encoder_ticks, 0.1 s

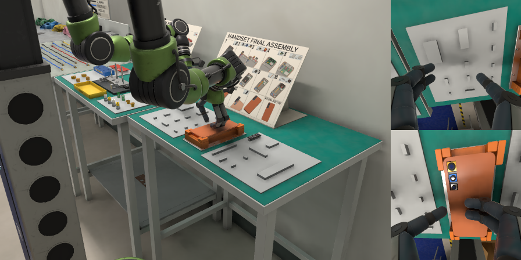R joints -22 3 85 43 -73 105, 453 21 37, 0 9 -100, 0 -100 -9, 29, tips 0 -23 129, 12 23 130, -12 23 130. L joints 8 6 90 39 -110 76, 483 212 79, 0 0 -100, -26 -96 1, 78, tips 0 48 145, 12 -47 147, -12 -47 146. Torso joints 735. Base. Camera -229 -817 527, 54 73 -43, 80 -60 -2
1795,2085,3018,2538,1213,3240,29,0,-23,129,12,23,130,-12,23,130,2141,2121,3069,2492,801,2909,78,0,48,145,12,-47,147,-12,-47,146,735,0,0,2048

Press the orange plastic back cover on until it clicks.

1795,2086,3009,2541,1219,3234,30,0,-24,129,12,23,131,-12,23,131,2141,2121,3069,2492,801,2909,77,0,47,145,12,-47,147,-12,-47,147,735,0,0,2048
